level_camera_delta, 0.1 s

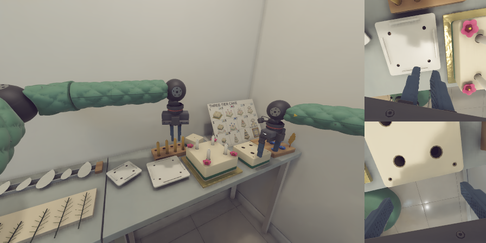R 417 368 567, 0 100 0, 91 0 42, 108. L -30 279 540, 0 100 1, 100 0 5, 18. Base. Head 4 20. Camera 467, 0 35 94, 100 0 0

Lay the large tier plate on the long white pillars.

R500500500 L465532477500482500500 B500500500
